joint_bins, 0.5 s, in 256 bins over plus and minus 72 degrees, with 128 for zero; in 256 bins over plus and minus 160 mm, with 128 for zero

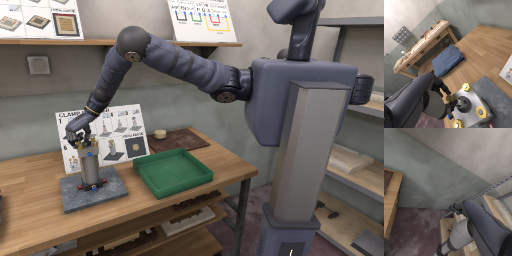R joints 85 34 -70 116 -124 102 -104, 522 -94 368, 0 0 -100, 100 -7 0, 96, tips 15 -12 123, 21 106 124, 4 106 125, -13 107 122, -28 104 102. L joints 44 125 -89 98 70 -56 111, 97 765 230, 0 -1 -100, 50 -87 0, 6, tips 15 -31 123, 15 -62 125, 6 -43 74, -10 -40 66, -22 -39 59. Torso joints 808. Camera -750 363 647, 93 -3 -37, -2 -100 4

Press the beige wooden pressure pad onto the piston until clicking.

128 128 128 128 128 128 128 255 128 128 128 128 128 128 128 128 128 128 128 128 128 128 128 128 128 127 128 128 129 128 0 129 112 123 131 144 123 128 128 125 128 128 126 129 128 126 128
